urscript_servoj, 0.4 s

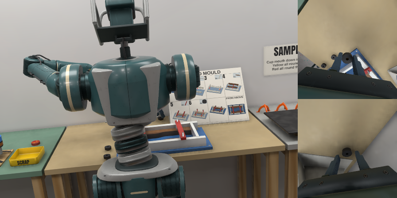R joints 84 3 -113 43 -101 75 -74, 632 -138 933, 20 -35 -91, 86 50 0, 47. L joints 106 41 -109 117 -82 78 109, 393 146 1059, -1 0 -100, 60 -80 -1, 31. Torso joints 491. Base. Camera -1257 -45 1550, 96 -2 -26, -4 -99 -9
servoj([1.4625, 0.0532, -1.9763, 0.7541, -1.7670, 1.3062, -1.2843]) # right
rq_move(145) # right
servoj([1.8560, 0.7236, -1.9000, 2.0359, -1.4302, 1.3578, 1.9031]) # left
rq_move(184) # left
set_torso([0.491])
set_base([0.000, 0.000, 0.0000])

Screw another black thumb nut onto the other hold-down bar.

servoj([1.4308, 0.0369, -1.9827, 0.7145, -1.7753, 1.2805, -1.2929]) # right
rq_move(255) # left
set_base([0.000, 0.000, -0.0002])
